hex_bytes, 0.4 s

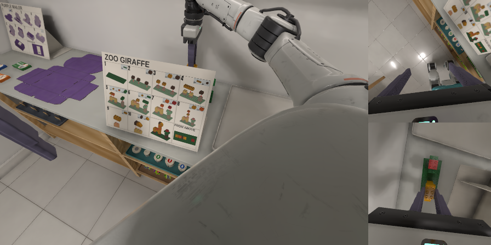R 35 336 601, 0 100 0, -26 0 -97, 30. L -277 205 61, 0 100 0, 80 0 60, 128. Base. Head -37 52. Camera 500, 0 78 62, 100 0 0

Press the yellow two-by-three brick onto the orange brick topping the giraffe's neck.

7E7800893800800800D74800800800800800800000800800800800800
